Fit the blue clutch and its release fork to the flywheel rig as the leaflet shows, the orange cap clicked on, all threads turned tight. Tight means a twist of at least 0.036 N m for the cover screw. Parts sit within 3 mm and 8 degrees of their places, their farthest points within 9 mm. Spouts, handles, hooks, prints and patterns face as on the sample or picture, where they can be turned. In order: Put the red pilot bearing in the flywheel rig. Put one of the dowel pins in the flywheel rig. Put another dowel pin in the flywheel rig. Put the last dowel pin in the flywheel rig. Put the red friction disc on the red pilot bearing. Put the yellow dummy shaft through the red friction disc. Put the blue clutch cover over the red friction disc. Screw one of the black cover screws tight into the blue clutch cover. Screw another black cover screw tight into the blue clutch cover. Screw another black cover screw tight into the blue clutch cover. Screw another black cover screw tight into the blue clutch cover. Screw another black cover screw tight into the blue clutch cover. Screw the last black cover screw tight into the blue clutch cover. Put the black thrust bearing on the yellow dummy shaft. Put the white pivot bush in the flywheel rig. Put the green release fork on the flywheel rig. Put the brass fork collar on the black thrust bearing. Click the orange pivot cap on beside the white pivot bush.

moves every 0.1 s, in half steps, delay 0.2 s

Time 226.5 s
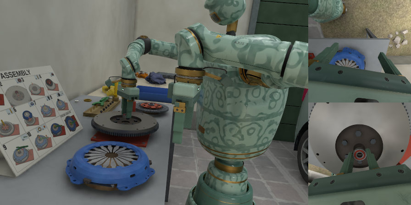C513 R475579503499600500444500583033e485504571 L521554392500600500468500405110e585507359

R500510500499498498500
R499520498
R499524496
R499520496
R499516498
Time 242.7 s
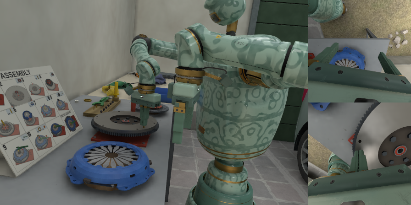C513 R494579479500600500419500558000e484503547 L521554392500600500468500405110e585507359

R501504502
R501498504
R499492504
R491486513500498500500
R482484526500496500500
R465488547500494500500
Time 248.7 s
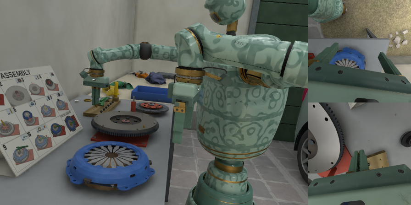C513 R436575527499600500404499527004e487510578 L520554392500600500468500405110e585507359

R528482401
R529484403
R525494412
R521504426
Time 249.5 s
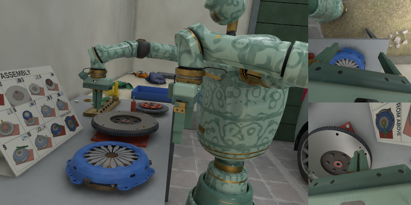C513 R445573496500600500404500527004e483508556 L520554392500600500468500405110e585507359

hold
hold
R501512502
R501522502502498501500
R501524502
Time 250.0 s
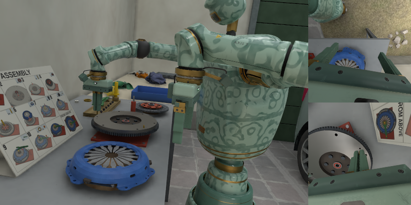C513 R445573496500600499404500527004e483508556 L520554392500600500468500405110e585507359

R502520501
R502518501
R501516502
R500514500
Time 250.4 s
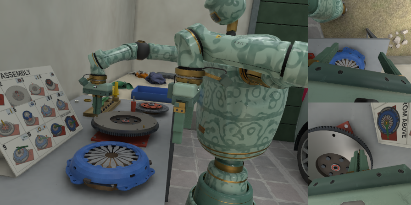C513 R445578496500600500404500527004e483511556 L520554392500600500468500405110e585507359

R500512500
R502512499
hold
hold
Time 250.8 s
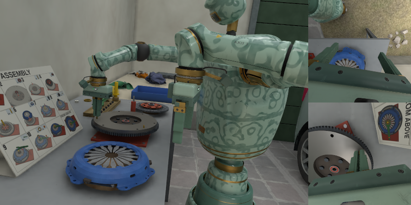C513 R445579496499600500404499526004e483512555 L521553392500600500468500405110e585507359

hold
R500504500
R500502500499500498510
hold
hold
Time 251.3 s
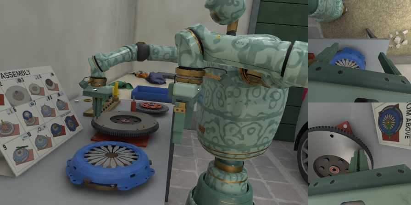C513 R445580496500600501404499526004e483512555 L521554392500600500468500405110e585507359

R502500499
hold
R501494502
R501488502
R501486504
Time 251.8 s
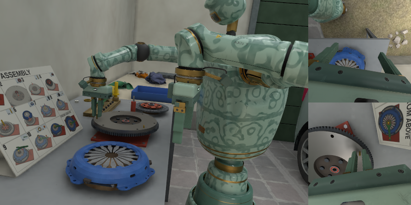C513 R445580496500600500404500526014e483512555 L520554392500600500468500405110e585507359

R501488502
R501492502
hold
hold
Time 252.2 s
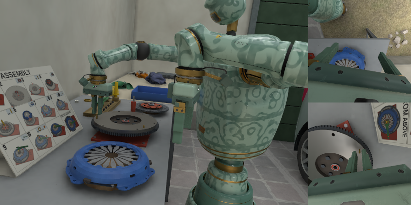C513 R444577497500600500404500526014e483510556 L520554392500600500468500405110e585507359

R500502500500500500486
hold
R502502499
hold
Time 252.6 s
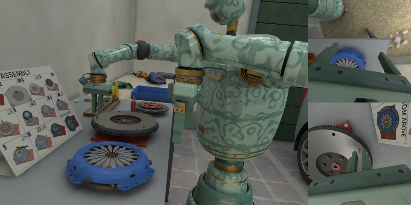C513 R444576497500600500404500526000e483510556 L520554392500600500468500405110e585507359

hold
R501504502
R501508502
R500512500
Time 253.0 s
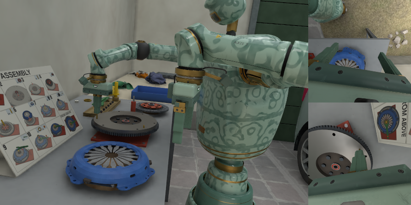C513 R445577497500600500404500526000e483510556 L520554392500600500468500405110e585507359

R500514500
R501516502
R501522502
R501528504
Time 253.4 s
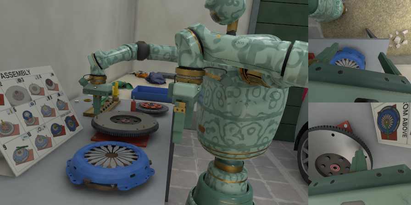C513 R444578497500600500404500527000e483511556 L521553392500600500468500405110e585507359

R501532504
R503536503
R503536503
R503536503
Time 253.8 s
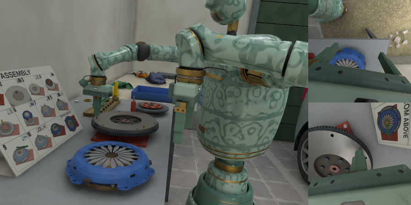C513 R444579497499600500404499527000e483512556 L521553392500600500468500405110e585507359

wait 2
R502536506
R502540506
R502540506
R502540506
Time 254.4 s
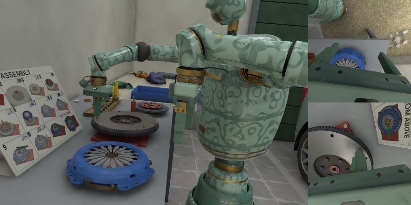C513 R444580497499600499404499527000e483512556 L521554392500600500468500405110e585507359

hold
hold
R501522504
R501504502
R500496500
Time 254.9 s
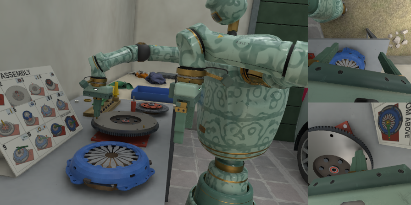C513 R444580497499600500404499527000e483512556 L521554392500600500468500405110e585507359

R501490502500502500500
R501484510500508500500
R497484526500516500500
R490488546500526500500
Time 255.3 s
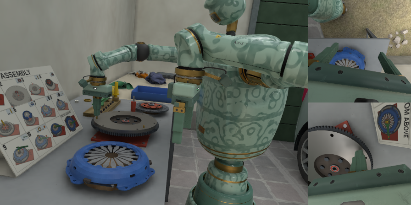C513 R444578497500600500404500529000e483511557 L521553392500600500468500405110e585507359

R485492564500534500519
R484498575500536500500
R482500578500536500500
R482500578502536499500
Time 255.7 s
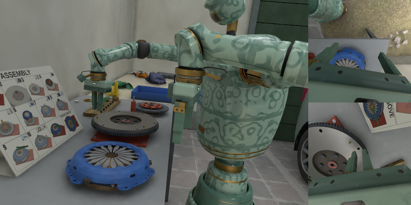C513 R442575509500600500413500549019e484509566 L520553392500600500468500405110e585507359

R483502581502536499500
R483504581500536500500e515488552
R481506582500536500500
R481504582500536500500
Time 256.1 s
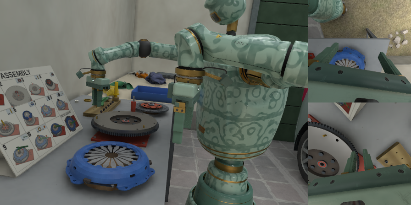C513 R438575526500600500428500570019e486507578 L520554392500600500468500405110e585507359

R481504582500536500500
R482506584500536500500
R482506584502536499500
R482506584502536499500
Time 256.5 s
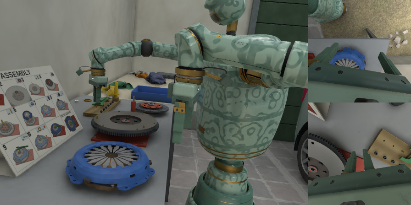C513 R434576543500600500449500586019e490507587 L520553392500600500468500405110e585507359

R481506580500536500500
R483506580500536500500
R483508580500536500500
R483508580501536502500
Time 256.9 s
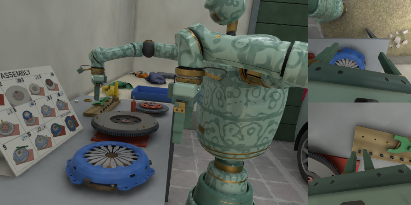C513 R431577561500600500474500596019e493508593 L520554392500600500468500405110e585507359

R484510577501536502500e506500515
R484514571500534500500e504500507
R486518560500532500500
R492524538500522500500
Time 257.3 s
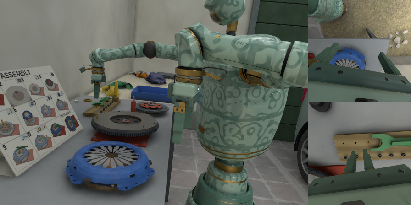C513 R427578577500600500499500600019e495509596 L520553392500600500468500405110e585507359

R496526516
R501518502
hold
hold
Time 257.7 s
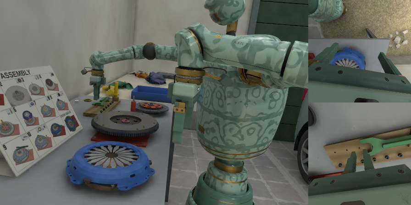C513 R426583582500600500509500600019e495511596 L520554392500600500468500405110e585507359

hold
R502510499500502500500
R502520499
R504534499
R504542499
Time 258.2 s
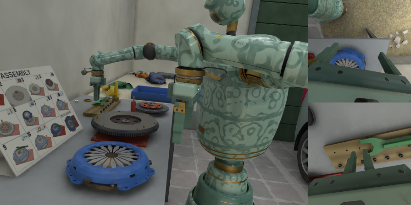C513 R426584582500600500510500600019e495512596 L520554392500600500468500405110e585507359

R502538499
R502526499
R500512500
hold
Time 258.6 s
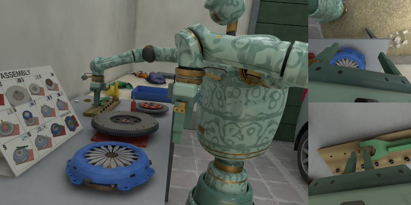C513 R427591582500600500510500600019e494516595 L520554392500600500468500405110e585507359

hold
hold
R502502501500500500481
hold
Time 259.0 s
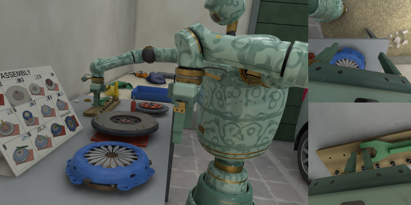C513 R427592582500600500510500600019e494516595 L520554392500600500468500405110e585507359

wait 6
R501502502
hold
hold
R501488502
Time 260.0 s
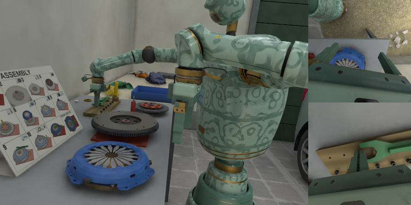C513 R427592582500600500510500600004e494516595 L520554392500600500468500405110e585507359

R502474501
R508460498502498499500
R515450487500494500500
R534444472500490500500
R552440456500486500500
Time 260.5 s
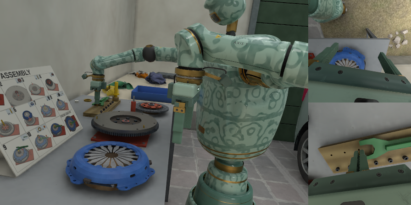C513 R428586581500600501509499600004e496512598 L520554392500600500468500405110e585507359

R565444449500486500500e526460532
R573452440499486498500e523460525
R576460437499486498500
R579464434499486498500
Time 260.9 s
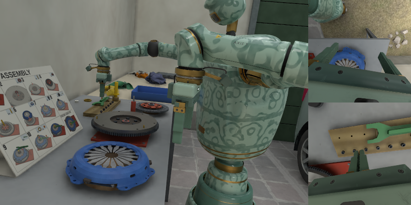C513 R438574572499600501500499600004e502504605 L521554392500600500468500405110e585507359

R579466434499486498500
R579470434499486498500
R581472434501486498500
R581474434501486498500
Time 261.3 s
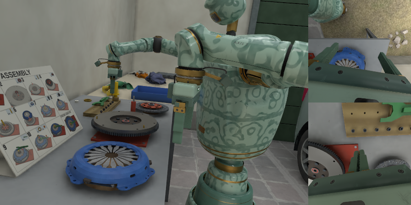C513 R454566558499600500490499599004e505499608 L520554392500600500468500405110e585507359

R581480432499486498500
R581490432499484496500
R579510432499482498500
R575528435499482498500
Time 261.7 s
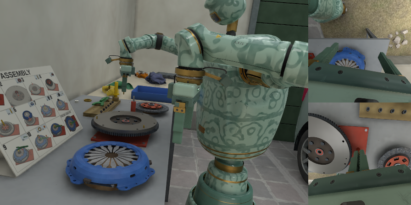C513 R470560544499600501480499598004e504495606 L521554392500600500468500405110e585507359

R554552454499484498500
R532566474498486499500
R514558490498492499500
R505538496
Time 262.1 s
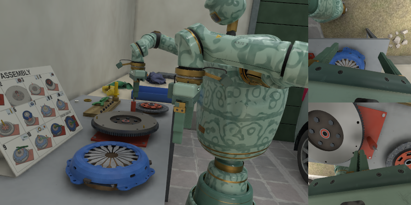C513 R483567533500600501468499595004e499497600 L521554392500600500468500405110e585507359

R502518499
R500508500
hold
hold
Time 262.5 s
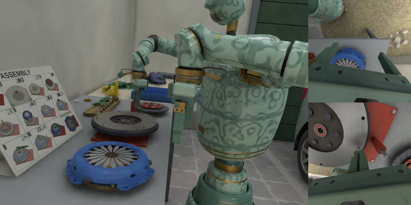C513 R484574532500600500466500594004e498500599 L520554392500600500468500405110e585507359

R501510498500498500500
R503520497
R501522498
R499518498
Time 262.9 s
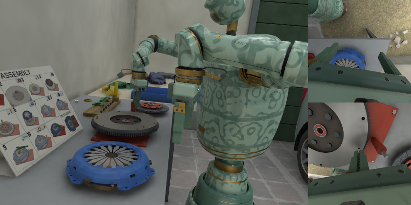C513 R484575532500600500465500594004e497501599 L521554392500600500468500405110e585507359

R500516500
R500514500
R500514500
R502512499
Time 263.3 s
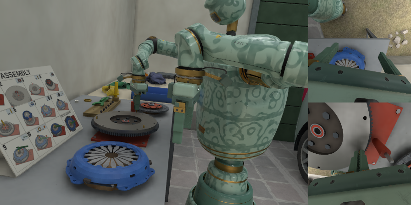C513 R484579531500600500465500594004e497503598 L520554392500600500468500405110e585507359

R502510501
hold
hold
R500506500
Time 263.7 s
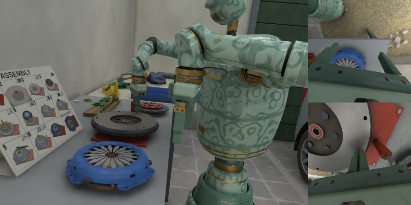C513 R484580531500600500465500594004e497503598 L521554392500600500468500405110e585507359

R500502500500500500510
hold
hold
hold
R502500499
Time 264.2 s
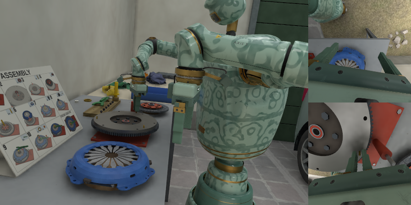C513 R484580531500600500465500594014e497503598 L520554392500600500468500405110e585507359

R502494501
R501488502
R501486502
R500488500
R500492500
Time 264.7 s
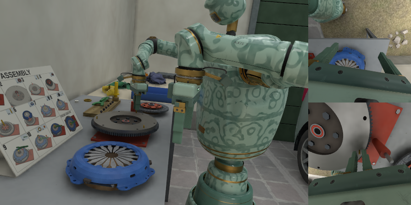C513 R484577531500600500465500594014e497502599 L520554392500600500468500405110e585507359

hold
R502502501
R502502501500500500487
hold
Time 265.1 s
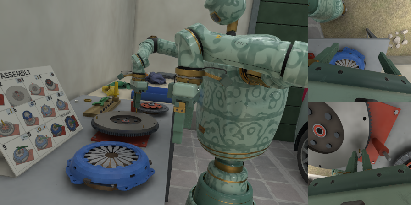C513 R484576531500600500465500594014e497501599 L520554392500600500468500405110e585507359

R500502500
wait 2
R502506499
R502508499
R500512500
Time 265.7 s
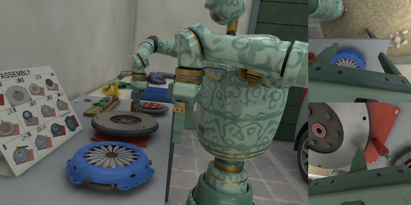C513 R484576531500600500465500594000e497502599 L520554392500600500468500405110e585507359

R501514502
R501518502
R503524503
R501528504
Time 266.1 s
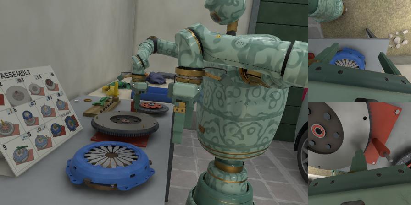C513 R484577531499600500465500594000e497502599 L521554392500600500468500405110e585507359

R501530504
R501534504
R504536505
R504534505
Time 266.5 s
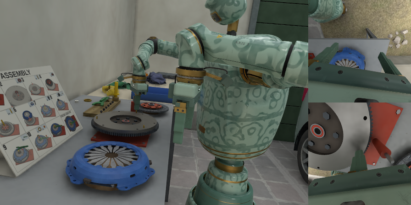C513 R484579531499600500465500594000e497503599 L521554392500600500468500405110e585507359

hold
hold
R503516503
R502504501
R502496499
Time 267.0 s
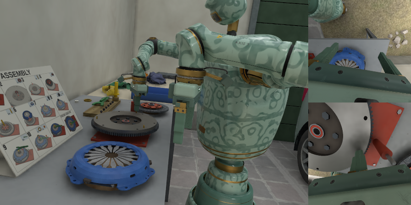C513 R484580531498600500465500594000e497504599 L521554392500600500468500405110e585507359

R502488499
R502474501500498500500
R502460506500496500500
R502436516500494500500
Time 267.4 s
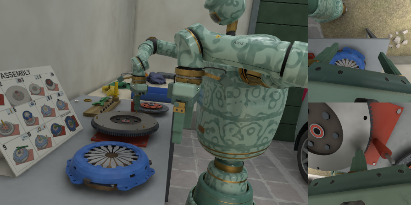C513 R484578531500600500465500594000e497502599 L520553392500600500468500405110e585507359

R509420531500492500540
R516426558500490500540
R524446585500488500540
R527478603502488499518
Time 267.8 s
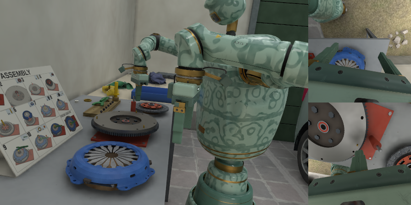C513 R485563536499600500460500592028e505496607 L520554392500600500468500405110e585507359

R528504608502490499500
R530524608501492498500
R528534608502492499500
R528540606502492499500
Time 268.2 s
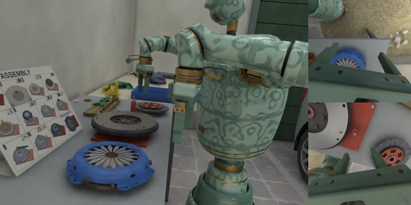C513 R491559556499600499453500588058e524504624 L520554392500600500468500405110e585507359

R528544606502492499500
R527546605502492499500e615568524
R527548605502492499500e611568512
R524548593502492499500e596560502
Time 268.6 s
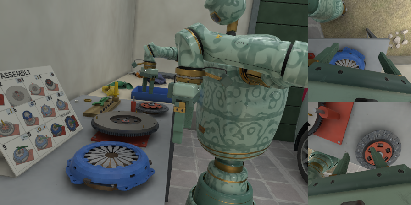C513 R497567578500600499448501585058e549518632 L520554392500600500468500405110e585507359

R523548581502494499500
R515544552
R506536523
R502522506
